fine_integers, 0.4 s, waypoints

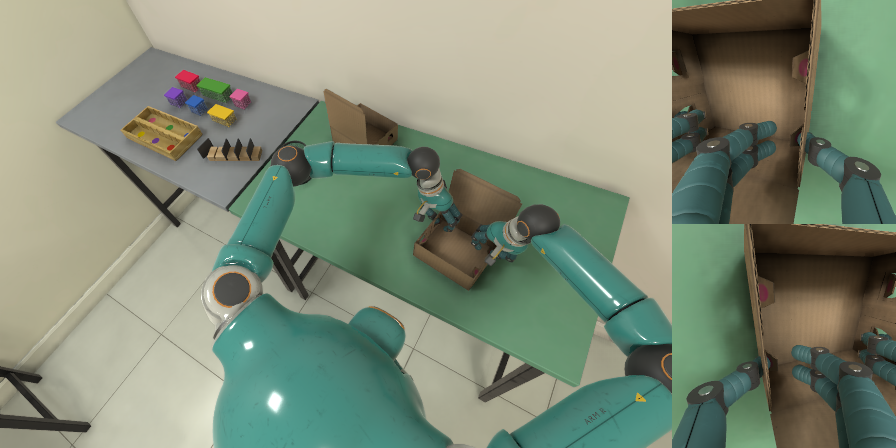R 525 -72 955, 14 28 -95, 2 96 29, 22, tips 0 -23 146, 12 16 146, -12 16 146. L 530 56 955, 11 -28 -95, 7 96 -27, 22, tips 0 23 147, 12 -16 146, -12 -16 147. Base. Camera 9 -126 1811, 35 41 -84, 62 -77 -13
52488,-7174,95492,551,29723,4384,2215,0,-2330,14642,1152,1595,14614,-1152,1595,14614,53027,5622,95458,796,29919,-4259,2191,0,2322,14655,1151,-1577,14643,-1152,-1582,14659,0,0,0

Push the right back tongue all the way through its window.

52422,-8382,94976,481,29752,4629,1092,0,-1122,14392,1151,1629,14625,-1152,1629,14625,53037,6790,94984,864,29957,-4488,1004,0,1122,14391,1152,-1590,14626,-1151,-1618,14670,2,2,5
